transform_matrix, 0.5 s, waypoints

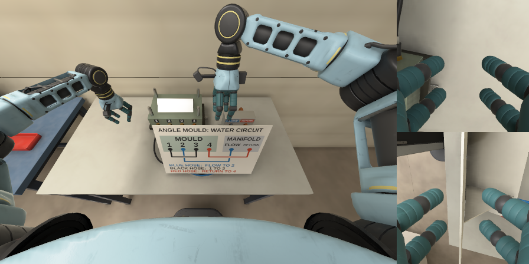R 422 -75 1204, -31 0 -95, 95 3 -31, 35, tips 19 -26 131, 19 26 131, -19 25 131, -19 -25 131. L 537 360 1039, 0 0 -100, -21 98 0, 34, tips 19 25 131, 19 -25 131, -19 -25 131, -19 26 131. Base. Head 0 56. Camera 126 3 1527, 56 0 -83, 0 -100 0
right matrix: -0.026 0.950 -0.311 0.422 1.000 0.026 -0.004 -0.075 0.004 -0.311 -0.950 1.204; gripper: 0.035; thumb: 0.019 -0.026 0.131; index: 0.019 0.026 0.131; middle: -0.019 0.025 0.131; ring: -0.019 -0.025 0.131
left matrix: -0.978 -0.210 0.000 0.537 -0.210 0.978 -0.003 0.360 0.001 -0.003 -1.000 1.039; gripper: 0.034; thumb: 0.019 0.025 0.131; index: 0.019 -0.025 0.131; middle: -0.019 -0.025 0.131; ring: -0.019 0.026 0.131
base: 0.000 0.000 0.000
head: 0.000 0.976

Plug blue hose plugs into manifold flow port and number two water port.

right matrix: -0.077 0.969 -0.235 0.440 0.997 0.074 -0.020 -0.201 -0.002 -0.235 -0.972 1.223; thumb: 0.019 -0.026 0.130; index: 0.019 0.026 0.130
left matrix: -0.978 -0.210 0.000 0.536 -0.210 0.978 -0.002 0.359 0.001 -0.002 -1.000 1.039; index: 0.019 -0.026 0.132; ring: -0.019 0.026 0.132
head: -0.001 0.974
